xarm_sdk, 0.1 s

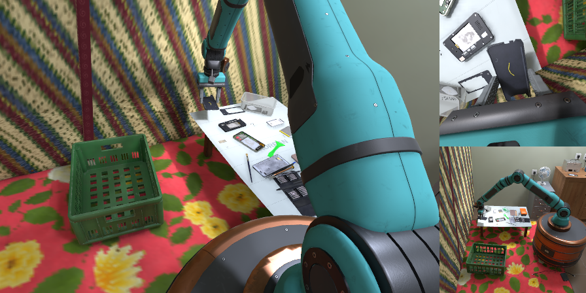R 945 -272 341, 0 0 -100, 25 97 0, 62. Camera 41 235 903, 66 -43 -62, -48 -87 10
arm.set_servo_cartesian([945.4, -272.2, 340.9, 179.8, 0.2, 165.4])
arm.set_gripper_position(481)

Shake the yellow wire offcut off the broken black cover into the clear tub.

arm.set_servo_cartesian([942.6, -284.5, 341.6, 180.2, -0.4, 166.9])
arm.set_gripper_position(406)
